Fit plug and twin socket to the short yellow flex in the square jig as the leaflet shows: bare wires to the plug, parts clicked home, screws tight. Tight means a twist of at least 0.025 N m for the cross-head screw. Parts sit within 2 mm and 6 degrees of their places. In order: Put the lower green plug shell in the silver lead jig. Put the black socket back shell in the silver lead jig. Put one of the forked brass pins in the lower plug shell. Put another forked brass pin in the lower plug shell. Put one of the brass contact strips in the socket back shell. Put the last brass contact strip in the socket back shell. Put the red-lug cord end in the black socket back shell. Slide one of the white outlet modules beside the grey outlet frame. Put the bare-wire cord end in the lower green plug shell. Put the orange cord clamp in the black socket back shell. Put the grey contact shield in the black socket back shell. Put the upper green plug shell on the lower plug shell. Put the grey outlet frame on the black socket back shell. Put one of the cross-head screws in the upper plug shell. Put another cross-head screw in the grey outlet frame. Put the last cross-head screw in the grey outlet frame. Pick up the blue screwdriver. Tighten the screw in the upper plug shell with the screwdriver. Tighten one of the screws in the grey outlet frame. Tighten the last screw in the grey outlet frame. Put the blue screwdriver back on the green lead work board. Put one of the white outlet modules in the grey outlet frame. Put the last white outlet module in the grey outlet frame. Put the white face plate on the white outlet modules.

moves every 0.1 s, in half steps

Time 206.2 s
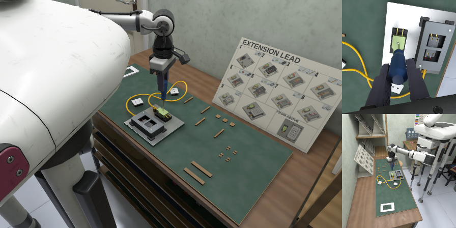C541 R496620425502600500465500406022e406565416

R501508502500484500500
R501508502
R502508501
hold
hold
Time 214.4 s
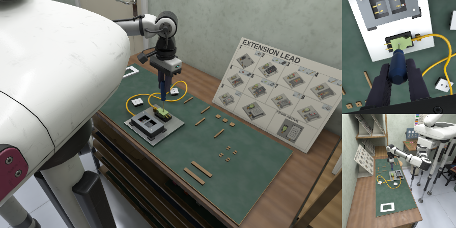C541 R497622425499600499437501578022e409578421

R502504499500624500500e502500501
R502506499498624499500e501492498
R502504499498624499500e498500499
R501504498498624499500e499508502
R501504498498624499500e496500499
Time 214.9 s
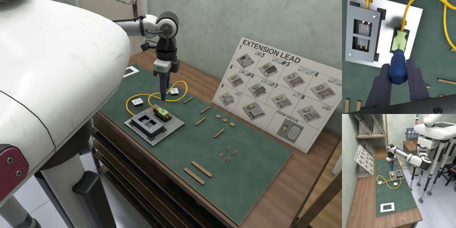C541 R497622424498600500540501592022e409577421

R501504498498626499500e496508501
R501504498498626499500e494502498
R500504500498624499500e494504498
R498504499496624499500e494512500
R498504499496624499500e490504497
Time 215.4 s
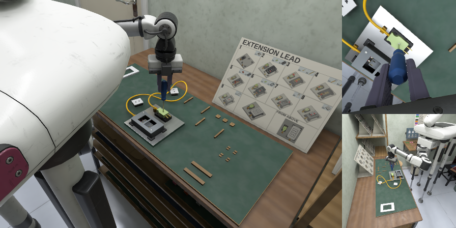C541 R497622424499600501600500506022e409577421

R498504499498624499500e492504498
R498504499498624499500e496516501
R498504501498624501500e496504499
R499504502496624501500e496508501
R499504502496616501500
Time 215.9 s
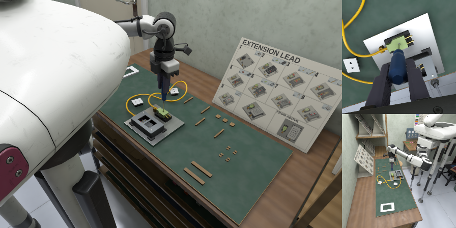C541 R496622424501600501552500414022e407578421

R499498502498576499500e501520504
R500494500498524499500
R501492498500458500500
R501496498502408501500e500466492
R501500498502384499500
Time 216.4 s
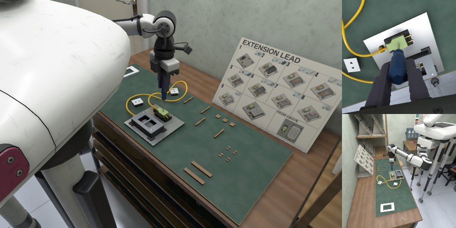C541 R497621424500600501568500426022e408578421

R502500499502378499500e494456486
R502500499502378499500
R502498499502378501500
R502500501502378501500
R502500501502376499500
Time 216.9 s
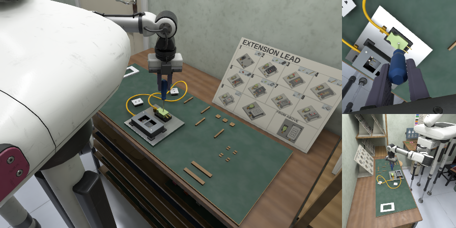C541 R497621424500600501597500526022e408568418

R502500501502378499500e505490497
R502498501502378501500e506498502
R503500503502378501500e505506506
R501500502502376501500e504498501
R501500502502378499500e501504502
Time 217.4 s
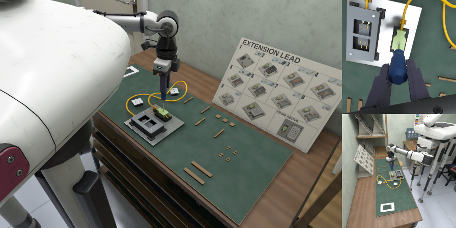C541 R497621425499600500521500598022e408566417

R499500502502378501500e500500500
R499500502502378501500e499504502
R499500502502376501500
R499498502502376499500e496502499
R498500501502378499500
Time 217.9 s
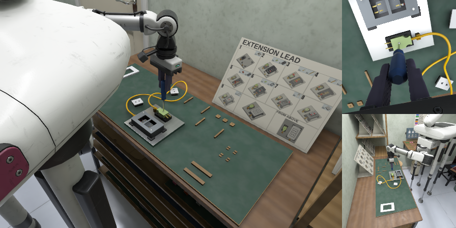C541 R497621425500600499423501563022e408566417

R498500501502378501500e496508501
R498500501502378501500
R498500499502378501500e494500498
R496500499502378501500e495510503
R498500499502376499500e494506500
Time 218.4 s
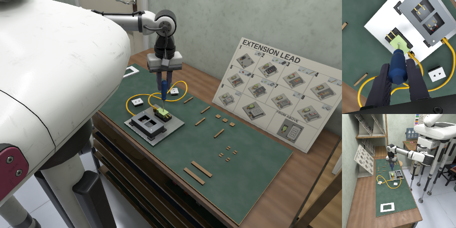C541 R497621425500600499408500461022e407567417

R498500499502376499500e494506498
R497500497502378501500
R497500497502386501500
R498498499502426501500
R500498500502470499500
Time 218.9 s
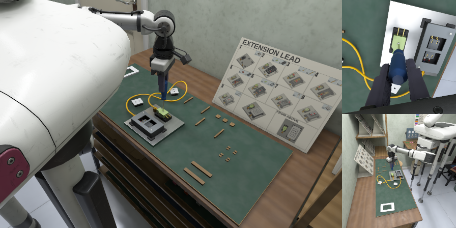C541 R496621425501600500471500404022e406563415

hold
R502500501500500500500
hold
R500502500
R500508500
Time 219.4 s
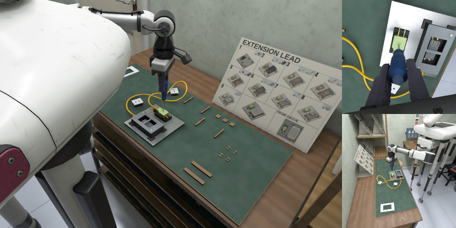C541 R496621425501600500472500404022e406563415

R500512500498508499500
R502510501498548499500
R501506502498592501500
R501506502498618501500e506546521
R501506502498624501500
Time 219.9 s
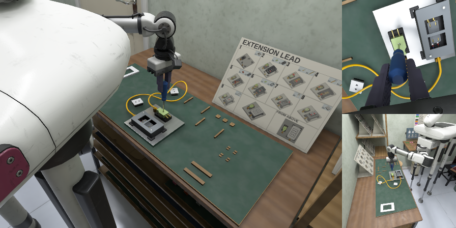C541 R497622425500600499420500441022e407570418

R502506501498624499500e507544517
R504506501498624501500
R504506501498624501500e509532513
R502506501498624499500e501506502
R502506501498624499500e502500501
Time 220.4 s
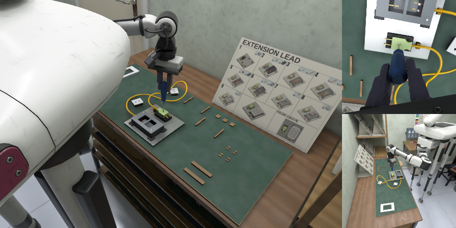C541 R497622425499600499410500544022e409577421

R502506501498624499500e501492498
R502506499498624499500e502500501
R502506499500624500500e501508502
R502506499500624500500e500500500
R502506499498624499500e498508501
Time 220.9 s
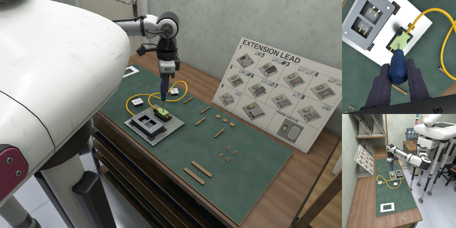C541 R497622425498600500498500600022e410577421

R501506498498624499500e497496497
R501506498498624499500e494502498
R500506500498624499500e494510500
R500506500496624499500e490502497
R498506499496624499500e494506498
